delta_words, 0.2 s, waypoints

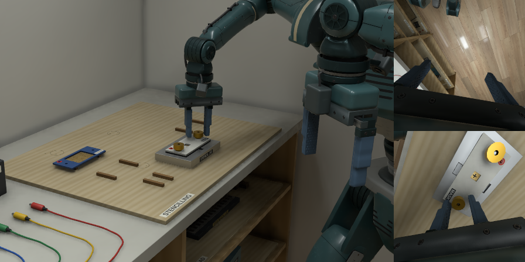R 15 511 1414, 0 100 0, -96 0 -29, 36. L 201 322 780, 0 100 0, 37 0 -93, 110. Base. Camera 567, 1 34 94, 100 -2 0

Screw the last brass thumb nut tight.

R right 1 up 10 ccw 4 L right 0 B500500500
